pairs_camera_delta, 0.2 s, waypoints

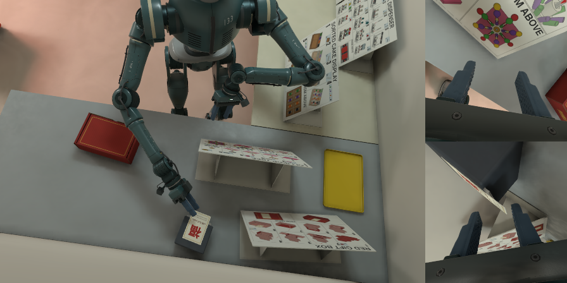R -71 268 1202, 57 81 14, 15 -28 95, 41. L 29 -105 1280, -30 71 64, -83 13 -54, 56. Base. Camera 1313, 8 -35 -93

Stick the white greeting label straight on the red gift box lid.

R: position x=+9 y=+13 z=+1 grip=-14 | L: position x=+0 y=-1 z=+0 | base forward=+0 left=+0 turn_left=+0.0
